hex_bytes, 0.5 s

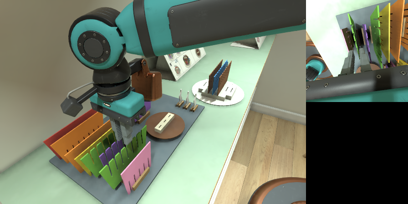R -84 306 303, 0 100 0, -83 0 56, 14. Camera 462, -3 57 82, 100 5 0

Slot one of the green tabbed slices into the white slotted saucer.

7F2805955800800801DF2
